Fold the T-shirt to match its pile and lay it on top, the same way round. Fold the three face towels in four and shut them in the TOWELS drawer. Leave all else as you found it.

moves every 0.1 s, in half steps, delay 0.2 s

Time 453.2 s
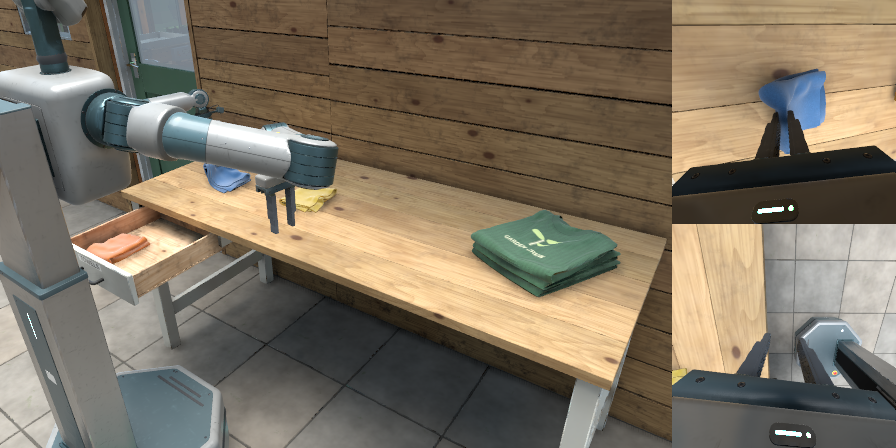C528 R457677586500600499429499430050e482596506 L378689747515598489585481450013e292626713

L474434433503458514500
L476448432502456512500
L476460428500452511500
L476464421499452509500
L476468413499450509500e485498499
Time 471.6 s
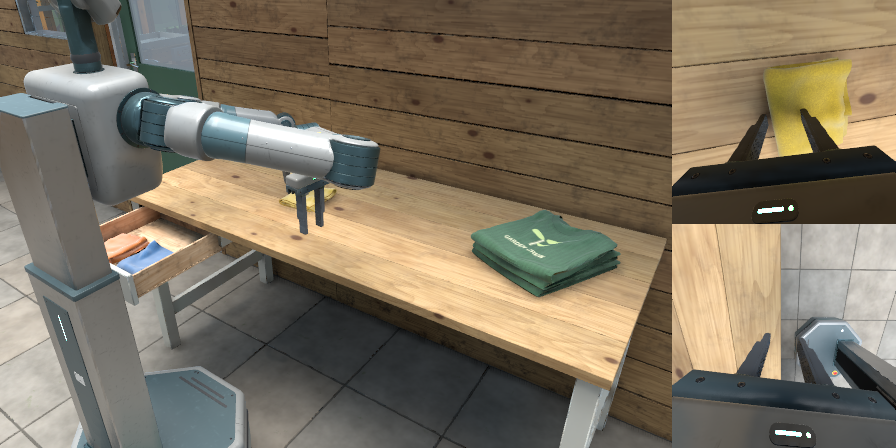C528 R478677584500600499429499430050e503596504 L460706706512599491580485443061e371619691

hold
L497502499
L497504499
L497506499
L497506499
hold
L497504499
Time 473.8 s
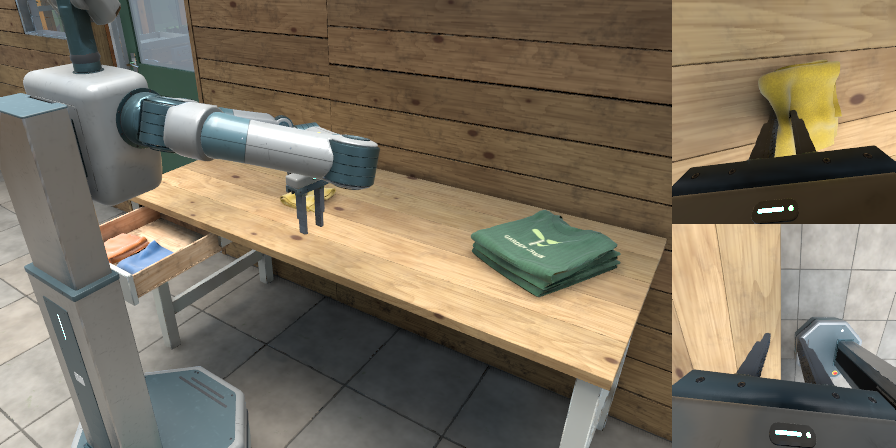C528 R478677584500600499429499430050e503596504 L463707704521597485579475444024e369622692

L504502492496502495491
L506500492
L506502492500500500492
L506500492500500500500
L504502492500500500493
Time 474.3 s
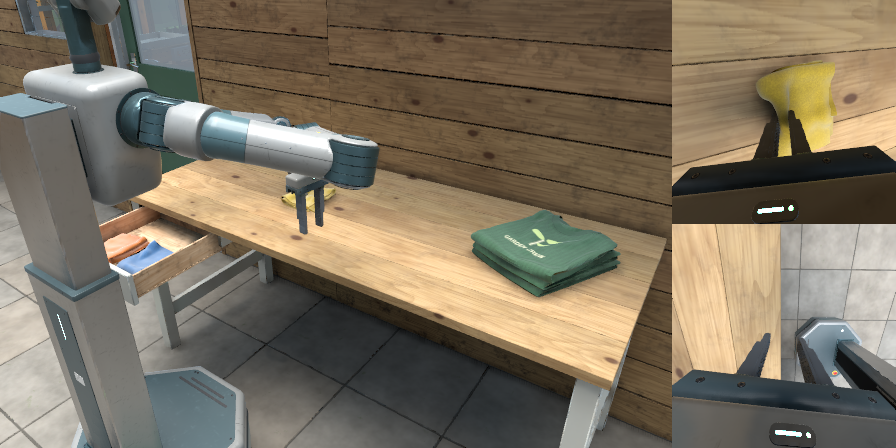C528 R477677584500600499429499430050e503596504 L464707703525595482577469444015e368623692

L502502495500500500493
L501502496499500498493
L501502496
hold
hold
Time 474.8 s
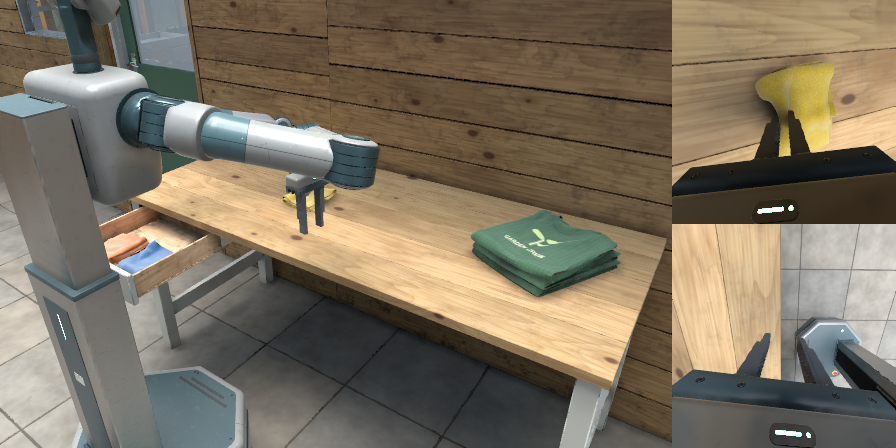C528 R478677584500600499429499430050e503596504 L465707703525595482577469445014e368623691

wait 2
L495468498505498507500
L489434500507492513500
L477408500509484518500
L461400497509476518500
L439406490507470519500
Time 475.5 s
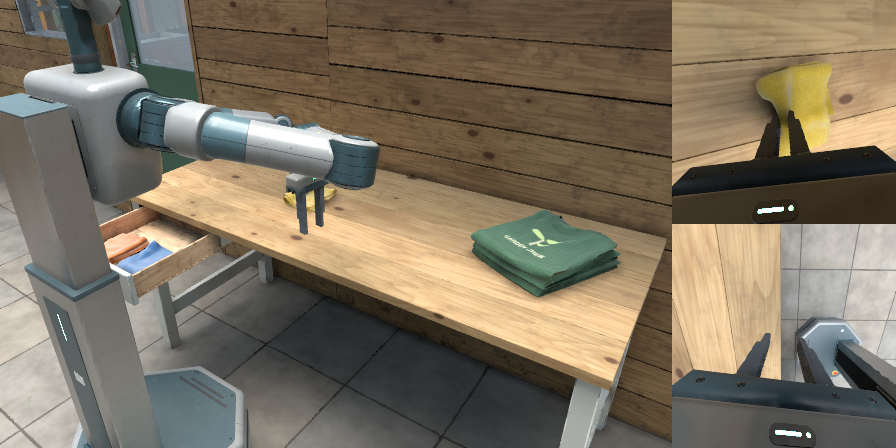C528 R478677584500600499429499430050e503596504 L465702702522596485580473446014e368619694

L421416481506470517500e450450550
L405430478506470517500
L396442475503470516500
L393458479503466514500
L390468484500462513500
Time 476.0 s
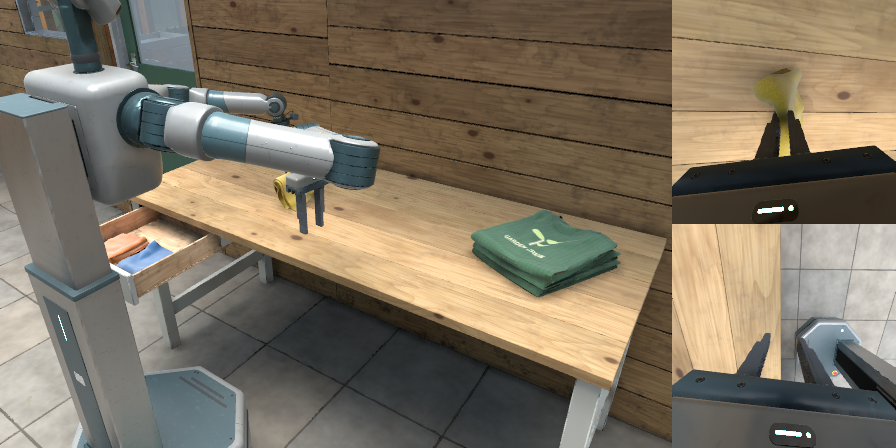C528 R478677584500600499429499430050e503596504 L452685700513599494591485461013e356610704

L387478491500462511500
L383482499499462509500
L380486502498466507500
L379488505499468504500e399494532
L379490507499470504500e399494527
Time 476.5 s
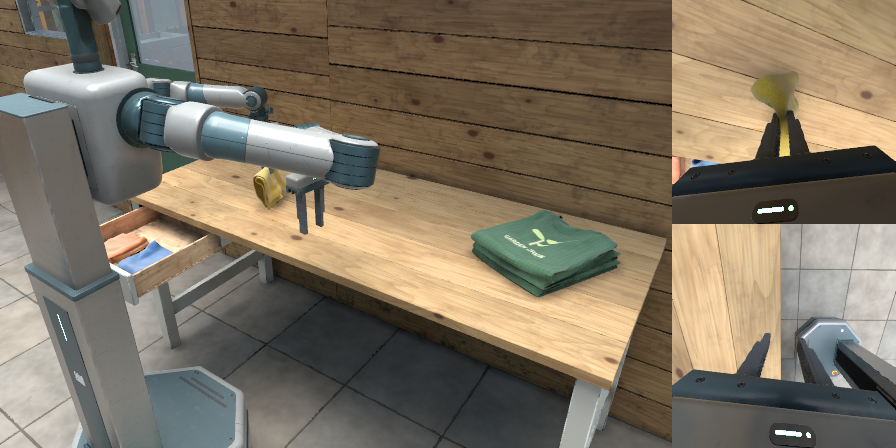C528 R478677584499600499429499430050e503596504 L431679698508600497599492485013e339608712

L379490507499470504500e398492523
L380492509499472504500e399492519
L378492509499472504500
L378494509499474504500
L378494509498474505500
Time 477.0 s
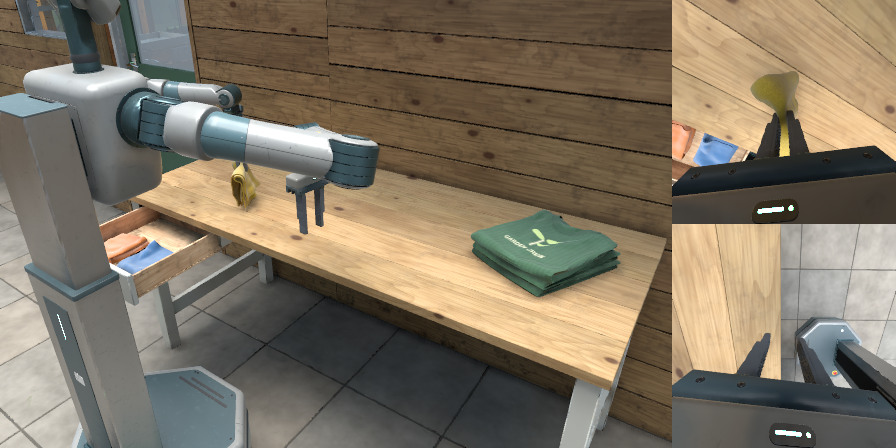C528 R478677584500600499429499430050e503596504 L408678699506600499600494505012e318606717

L378494509498474505500
L380492509499472504500
L379492507499472504500
L381494504499470504500
L380496502500470506500
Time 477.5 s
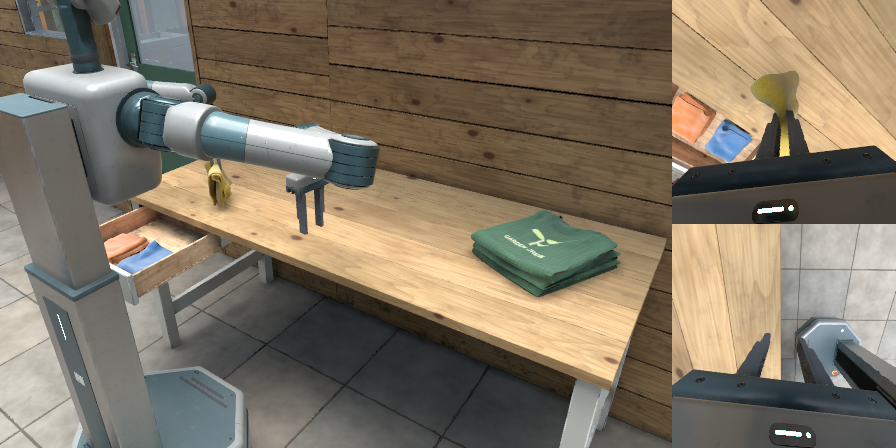C528 R478677584500600499429499430050e503596504 L384677701504600500597496523012e296605717

L379496498500468506500
L380496496500466506500
L380496491499466504500
L381498487499468503500
L381500483501472502500
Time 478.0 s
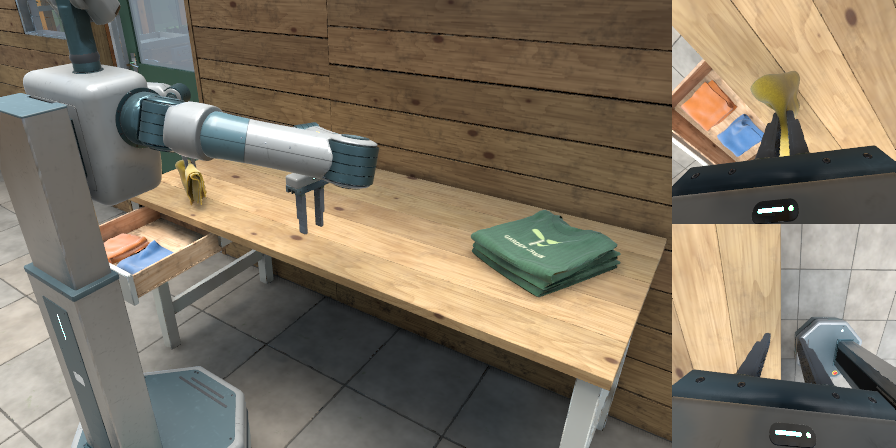C528 R477677584500600499429499430050e503596504 L361676702501600500591499543012e274603713

L383502480500474500500
L382504478500474500500
L384504477498472501500
L383506476498470501500
L384508473499468503500
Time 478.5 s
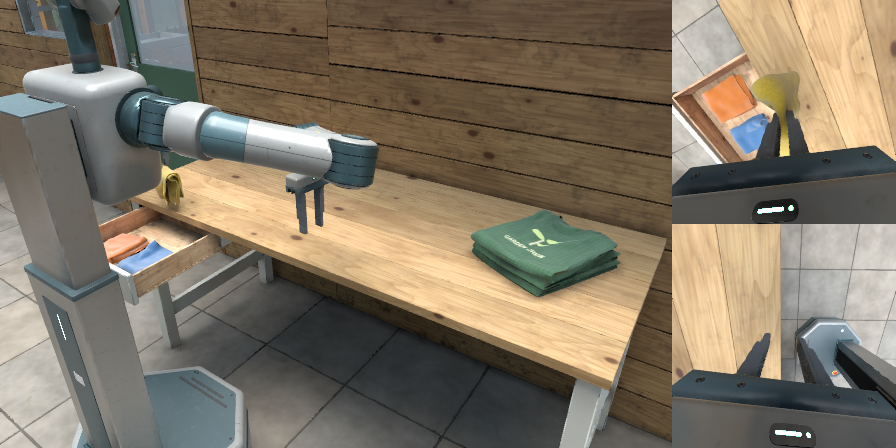C528 R477677584500600499429499430050e503596504 L337677698500600501581499559012e251598703

L390514471500466500500
L408526467504466499500
L429544466507468495500
L451568469510478492500
L470588475513488489500
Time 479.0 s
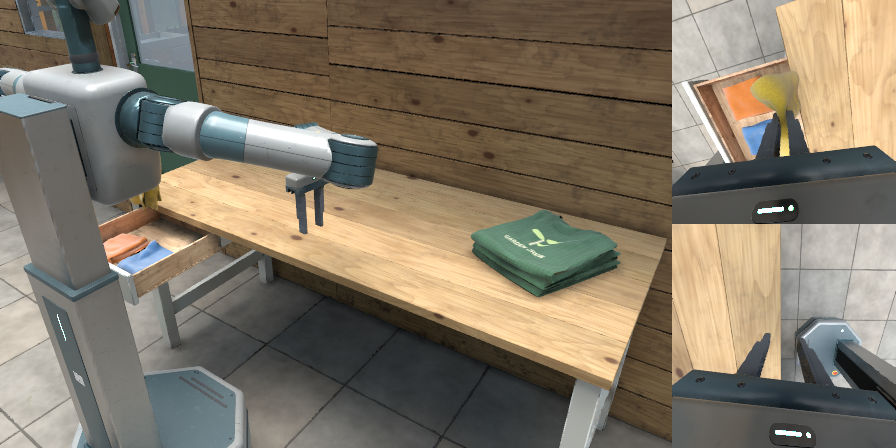C528 R477677584500600499429499430050e503596504 L316680693501600501567499575012e232592689

L483602483515494488500
L492602488513498489500
L497576492510500492500
L499542496506500494500
hold
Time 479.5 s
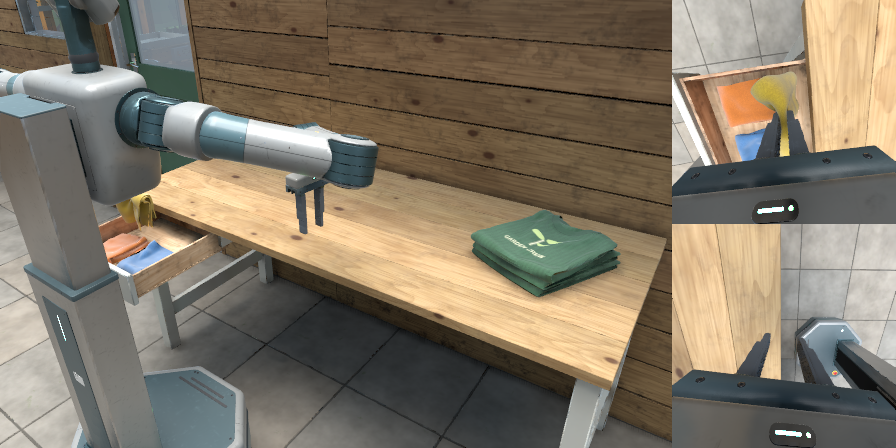C528 R477677584500600499429499430050e503596504 L311698689506599509560489579012e231595687

hold
hold
hold
hold
hold
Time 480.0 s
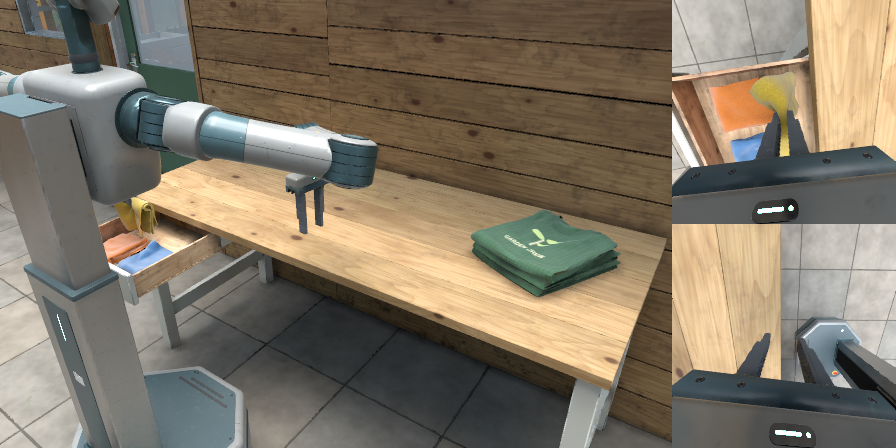C528 R477677584500600499429499430050e503596504 L311702689508599511560487579012e231596687

L501498497
hold
L504498499
L502498499
hold
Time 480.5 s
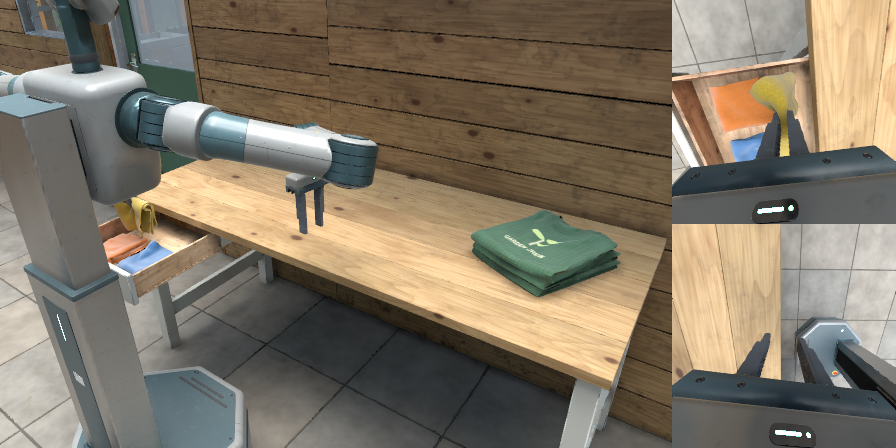C528 R477677584500600499429499430050e503596504 L311702689508599511560487579012e231596687

hold
hold
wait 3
L493512492509500495500
L489524487513498489500
L484532478518498485500
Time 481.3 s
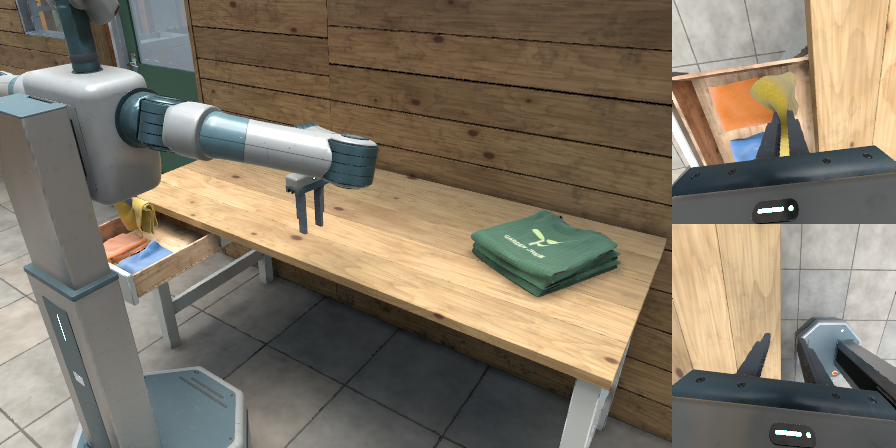C528 R477677584500600499429499430050e503596504 L312702689508599511560486578012e231596687

L481532475518500485500
L480532473518500485500
L480532473517500488500
L479530471515500488500
L479528469515500488500
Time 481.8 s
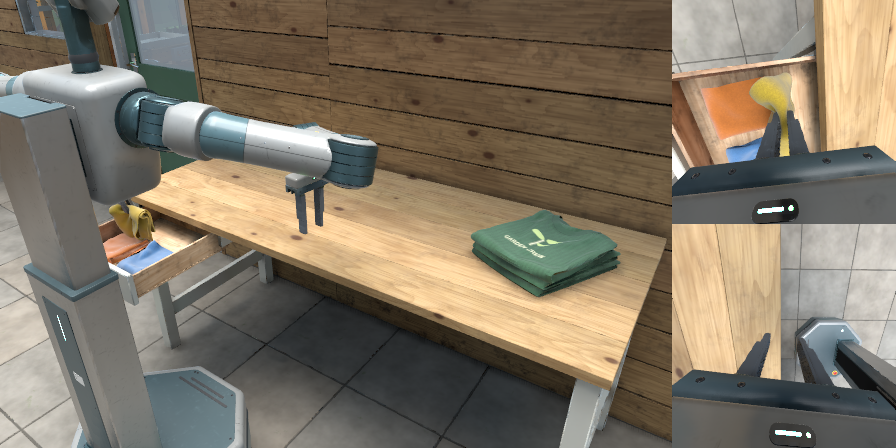C528 R477677584500600499429499430050e503596504 L308709685517596523558472576012e228597684

L475524466513500489500
L474522463509500490500
L473520461508500493500
L472520463508500493500
L472522463
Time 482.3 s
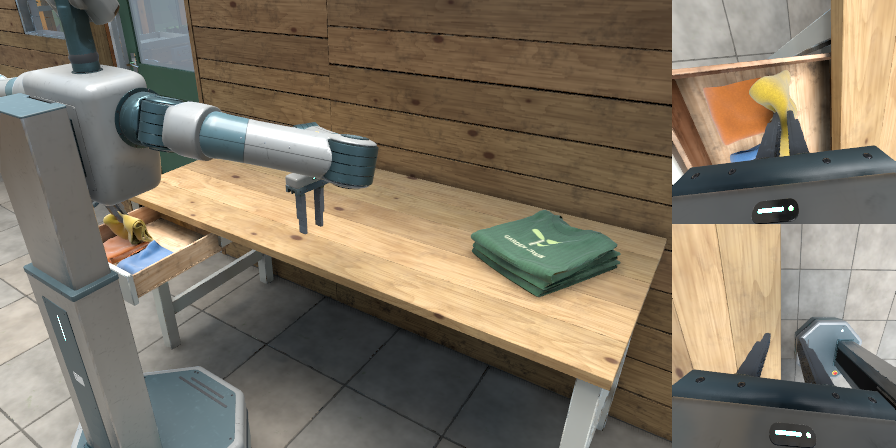C528 R477677584500600499429499430050e503596504 L303714678523593530556462574012e227598682

L473524465507500495500
L473526465
L475528464e508522506
L475530464e508522506
L476532468
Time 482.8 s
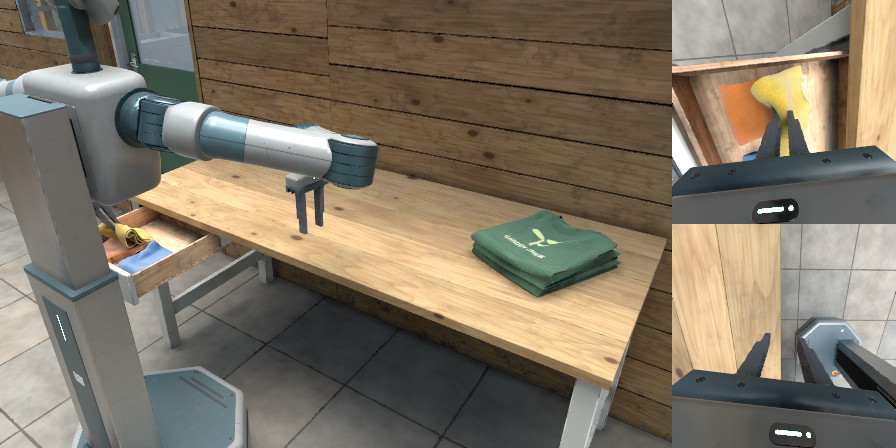C528 R477677584500600499429499430050e503596504 L298719671525591533555459573012e227602681

L474534469497500503500
L476538468493500505500
L477542470488500508500
L479542471485500512500
L486530479
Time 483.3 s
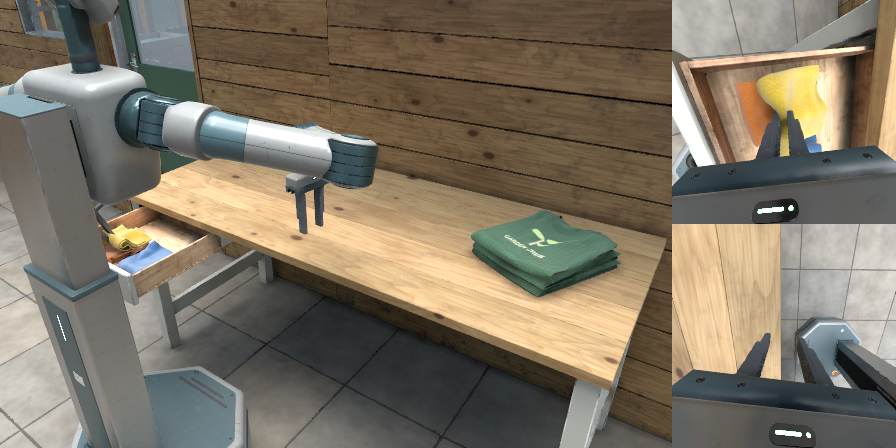C528 R477677584500600499429499430050e503596504 L293727665523592530556462574012e229606682

L492516488
hold
hold
L497500499498500501500
hold
L499500498
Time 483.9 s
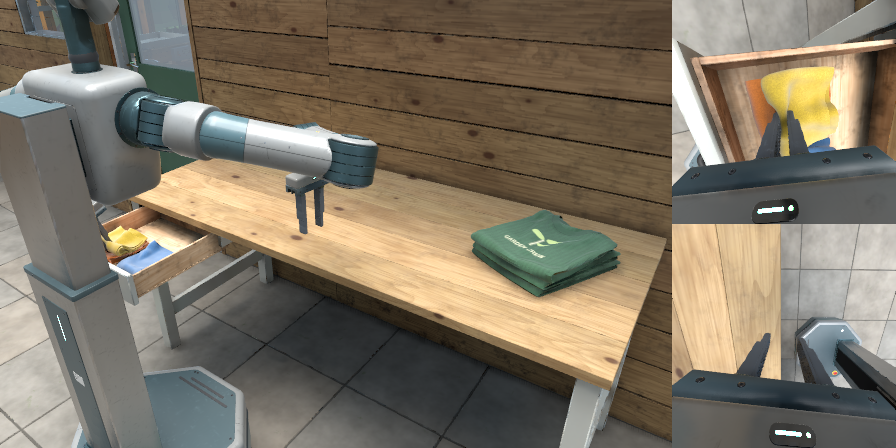C528 R477677584500600499429499430050e503596504 L292731663520595526557468575012e230608683

L499500498497500503510
L496500495490500508508
L494498494484500514505
L493498492480500516500
L492498488481500513514
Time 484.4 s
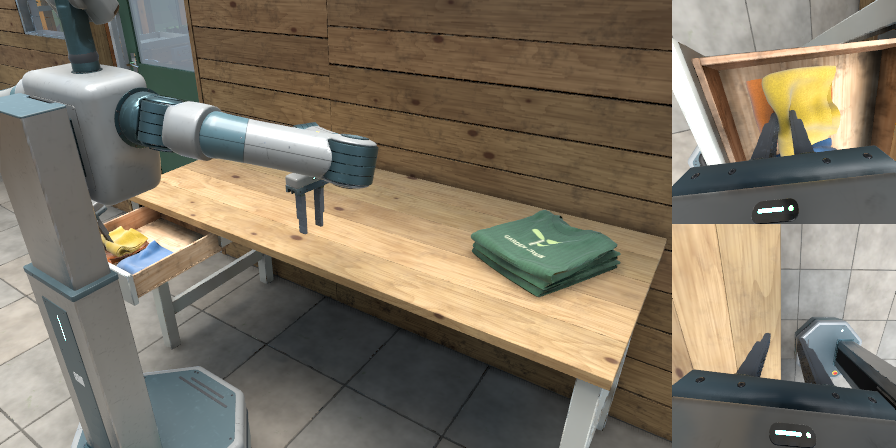C528 R477677584500600499429499430050e503596504 L291731663516596522558473577020e230608683

L493498487484500510500
L493498487488500508508
L493500487492500507500
L492500490494500506508
L492500490493500505500
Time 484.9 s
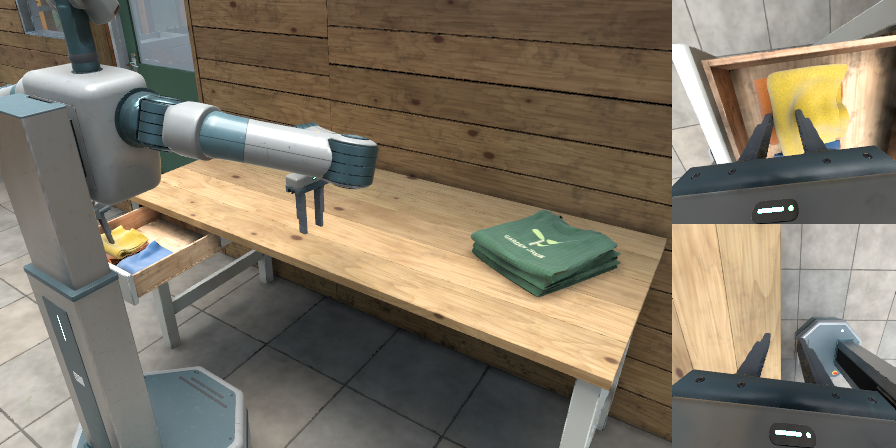C528 R477677584500600499429499430050e503596504 L290731661509599512560485579042e230606684

L492500490495500504507
L492500488495500504500
L492500488
hold
L496498495498500501500
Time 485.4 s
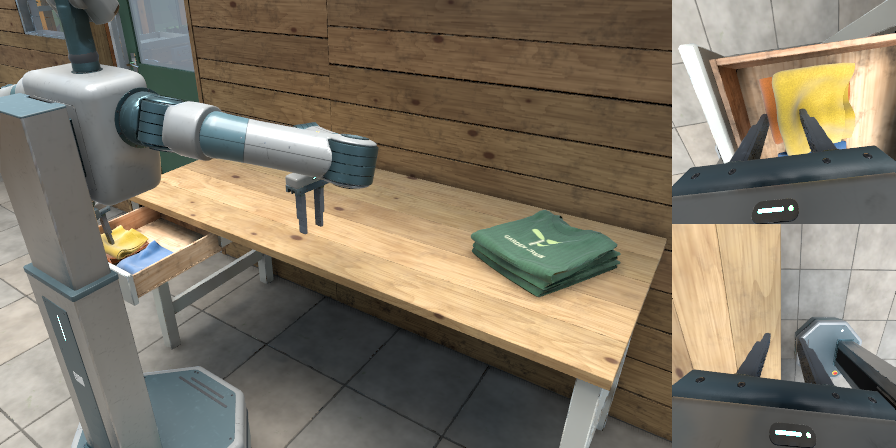C528 R477677584500600499429499430050e503596504 L289731659506599508560490579058e231606685

hold
hold
hold
L499474498504500499500
L499450498505500496500
L499432498509500490500
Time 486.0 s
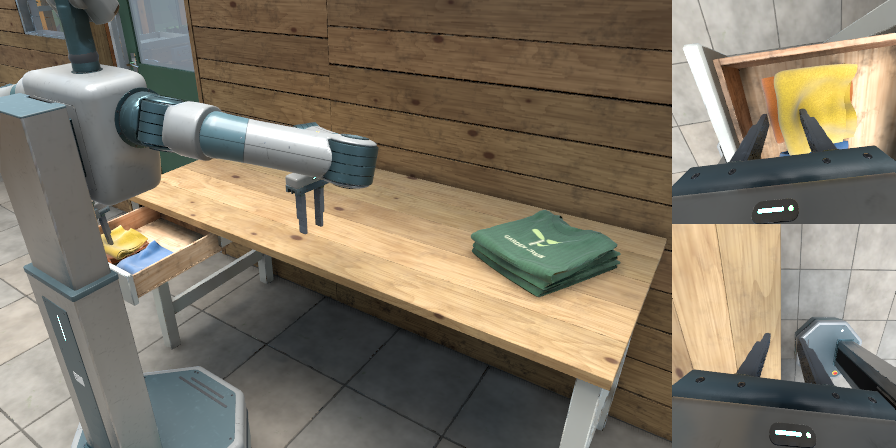C528 R477677584500600499429499430050e503596504 L288731659506600507560491579058e230605684

L499428498511500483496
L494432494512500474500
L488436491513502466496
L479440484514502461500
L476442479512502462500
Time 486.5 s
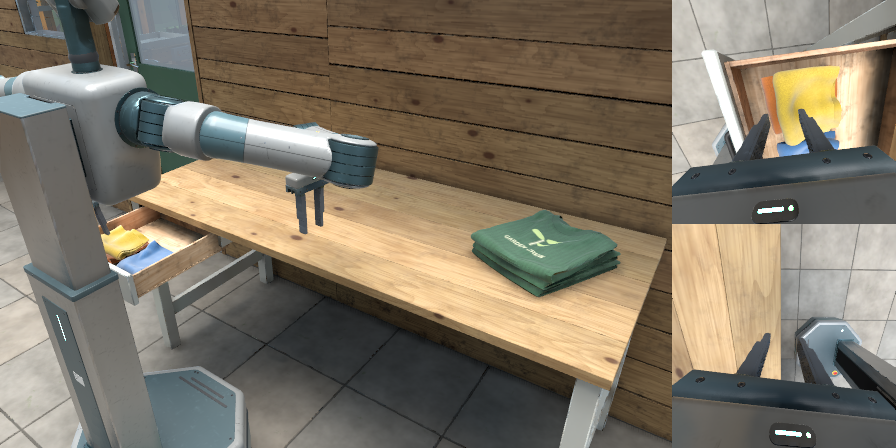C528 R477677584500600499429499430050e503596504 L288718658515598514559480578049e223593678

L477456478509502471500
hold
hold
hold
hold
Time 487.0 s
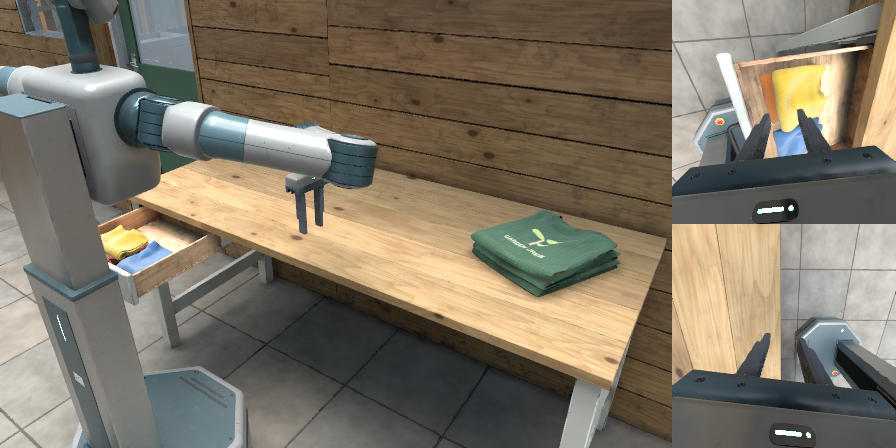C528 R477677584500600499429499430050e503596504 L284710655534592520554463576049e218581673

hold
L489498474506500498497
L480500450511500496500
L473500429517498494500
L473498423518498491496
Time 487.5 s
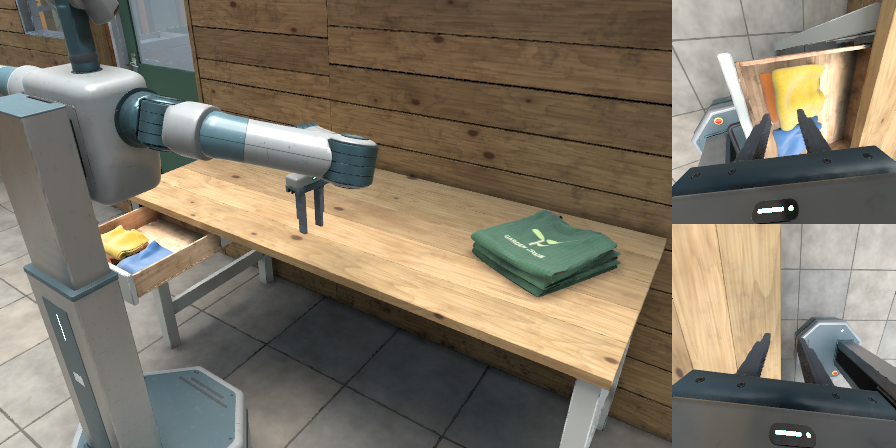C528 R477677584500600499429499430050e503596504 L283709654535591521554462575046e218583673

L474498420520498491500e516598509
L476500419522496490496e509610497
L479502416524496489500
L481504409526494489496
L489506408528494490500
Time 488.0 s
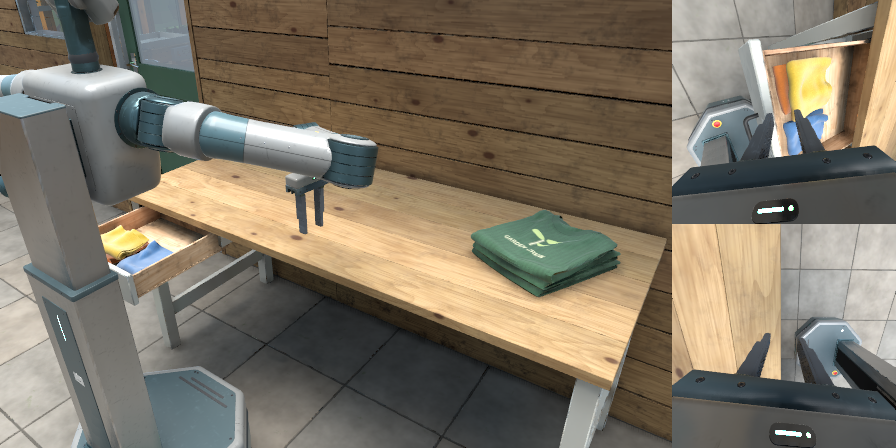C528 R477677584500600499429499430050e503596504 L278710640539586533551450570038e221600675

L500512417526494491500
L512528426521496495500
L519542434516496498497
L522558443
L522566450507496502500
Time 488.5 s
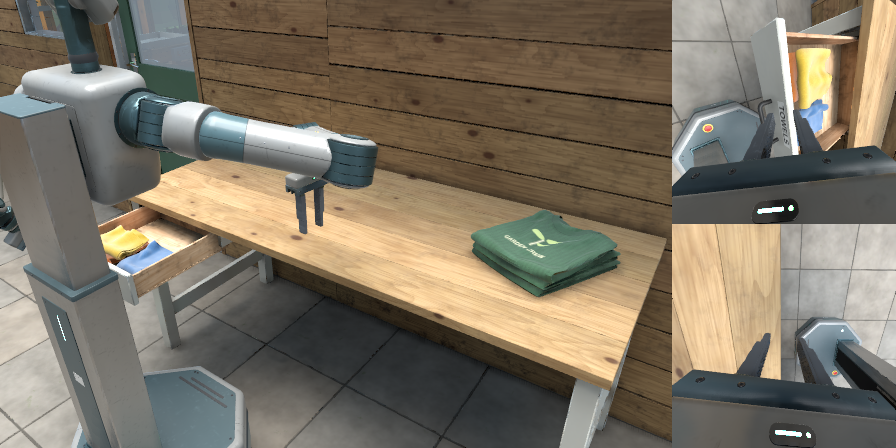C528 R477677584500600499429499430050e503596505 L278713624543577548545436562031e224629663

L525572457505498502500
L526572465505498502500
L519552476
L510530486
hold
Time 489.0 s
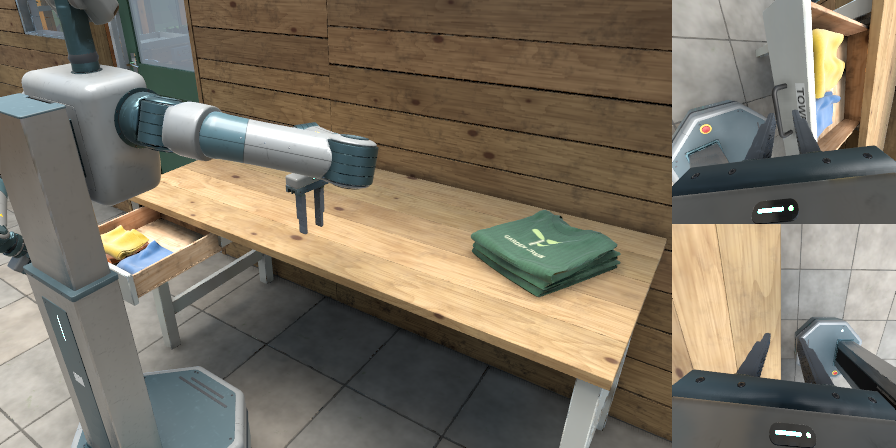C528 R477677584500600499429499430050e503596505 L283726615542574553545433559031e229646653

hold
hold
hold
L505510507
L509520514500500500497
L516528520
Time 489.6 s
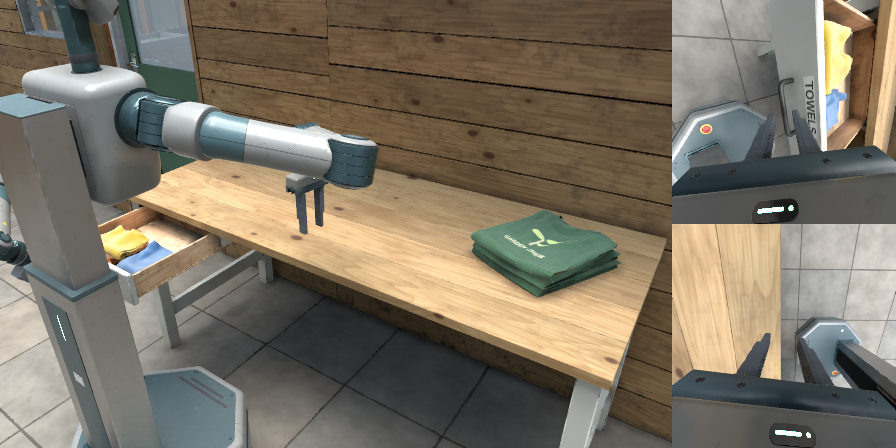C528 R477677584500600499429499430050e503596505 L284729614541574553545433559031e230647652

L516532522
L516532522
L516532522501498502500
L516532522
L516532520
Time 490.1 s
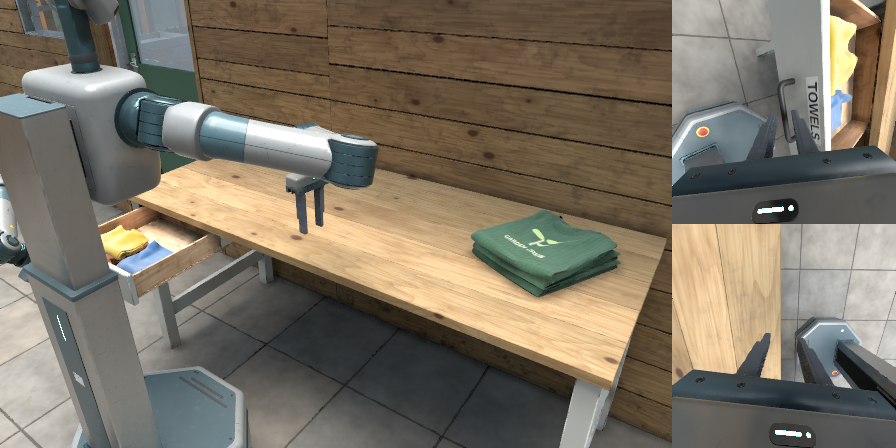C528 R477677584500600499429499430050e503596505 L287734618541574553545433559028e232649653

L512522515500500500500
L505512509e510506509
hold
hold
hold
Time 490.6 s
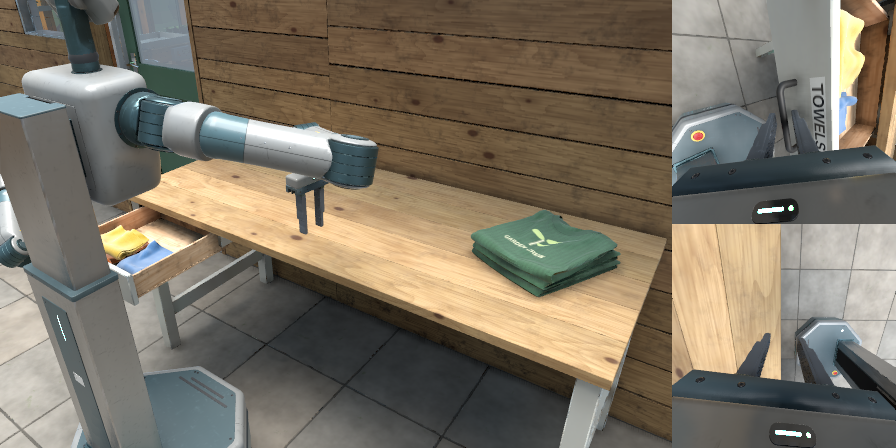C528 R477677584500600499429499430050e503596505 L289739621540574553545433559028e234650655

hold
L497500499500500500471
hold
hold
hold
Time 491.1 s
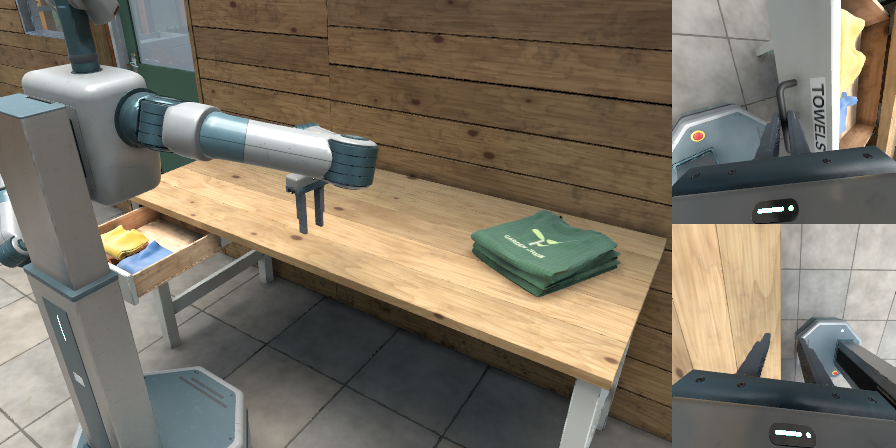C528 R478677584500600499429499430050e503596505 L289739621540574553545433559011e234650655

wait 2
L497504497
L497504499500502500500
L501504502502502499500
L504502505503502497500
L508500510505502496500
L512500517
L517500524
L520500527
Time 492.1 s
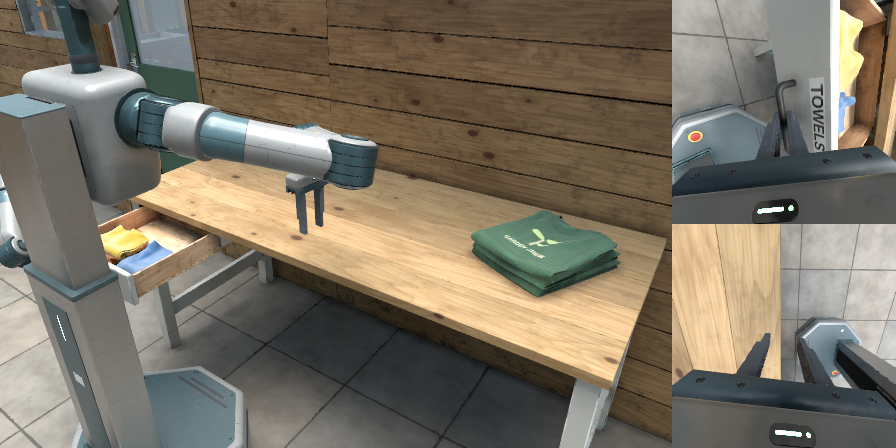C528 R477677584500600499429499430050e503596505 L290739622541573554544432558012e234650655

L524500532
L527500535
L531498540
L533498546
L536498547
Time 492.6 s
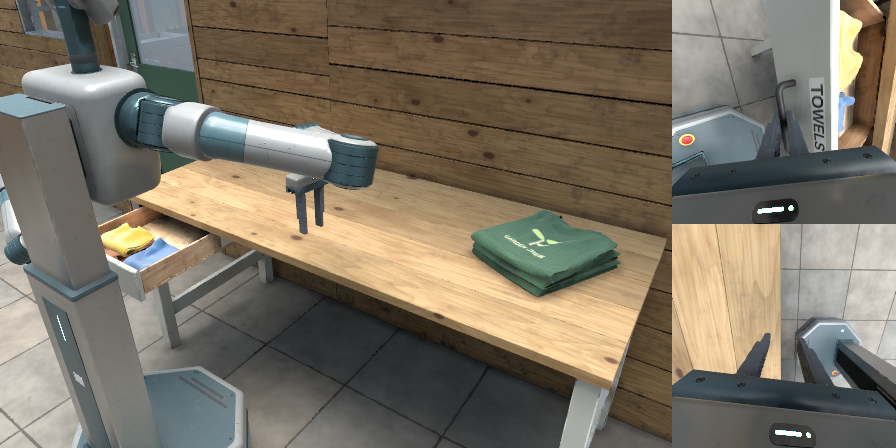C528 R477677584500600499429499430050e503596505 L294739628541573554544432558011e235649658

L536498547
L536496547
L536496547
L536496547
L536496547502500499500
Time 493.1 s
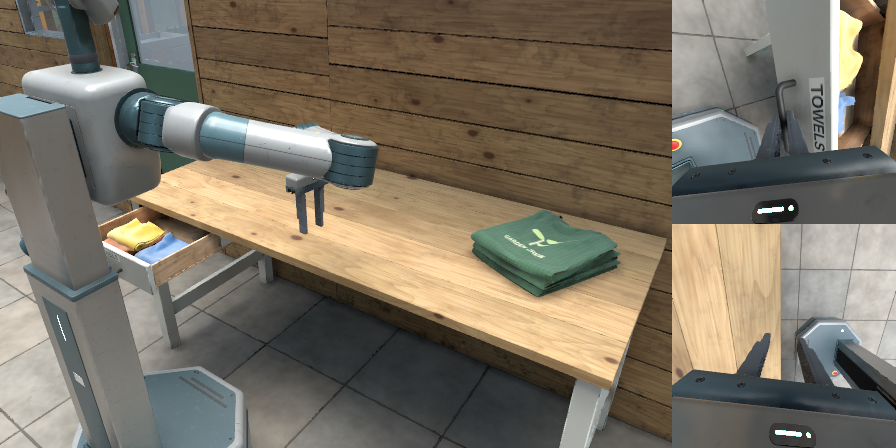C528 R477677584500600499429499430050e503596505 L301739637541573554544432558011e236647663

L536496547
L536494547
L535494545
L536494547
L535494545500500500500
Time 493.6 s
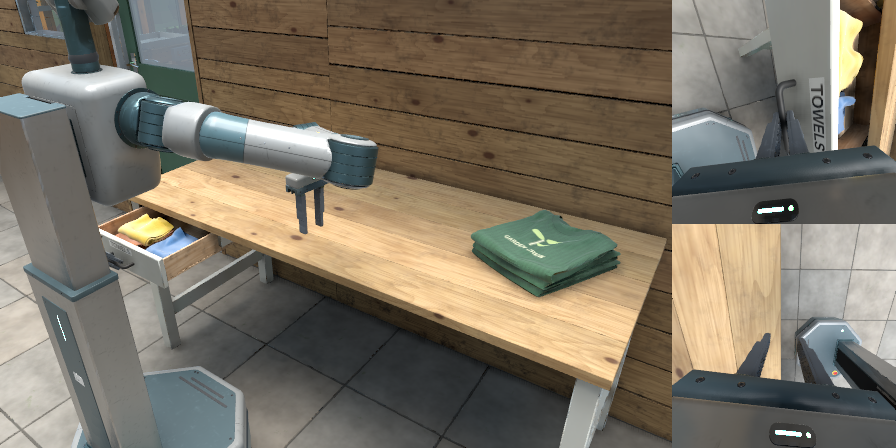C528 R477677584500600499429499430050e503596504 L308739646541573554544432559011e238645667

L532496544499500503500
L531496540
L527496535499502503500
L524498532497502503500
L520498527
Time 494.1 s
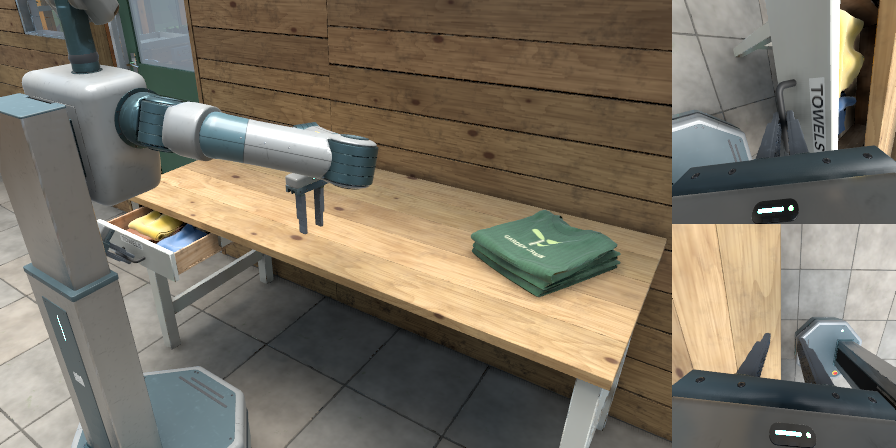C528 R477677584500600499429499430050e503596504 L315739654541574553545433559012e240643671

L519498523
L515498518
L508498512
hold
hold
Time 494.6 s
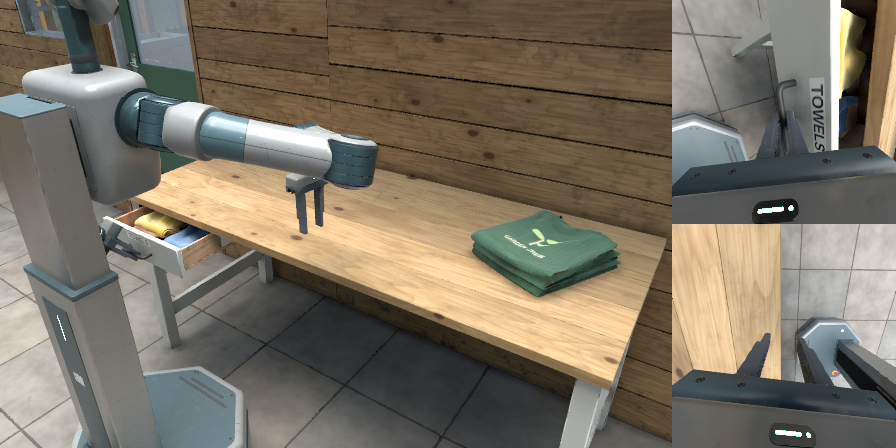C528 R477677584500600499429499430050e503596504 L318739659540575552545434560011e241642674

hold
L501498502
L503498503
L506498506504502499500
L508498512
L512498517
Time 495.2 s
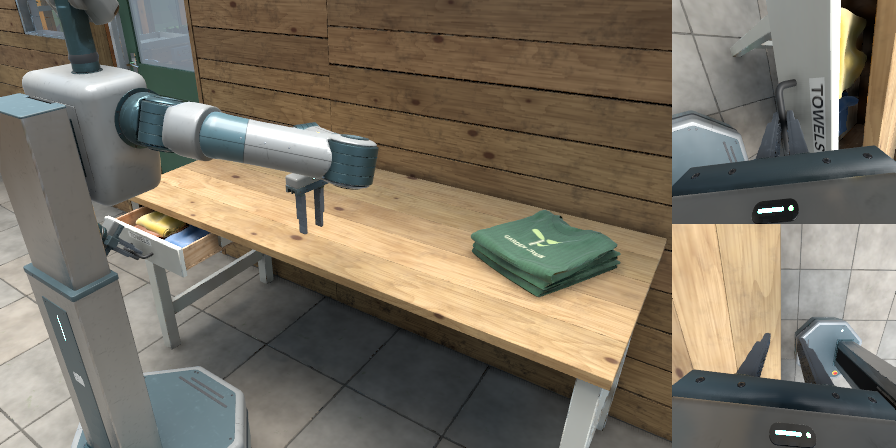C528 R477677584500600499429499430050e503596504 L319739659540575552545434560011e241642674

L519498523
L523498530
L528498537
L531498540
L534498543502500499500
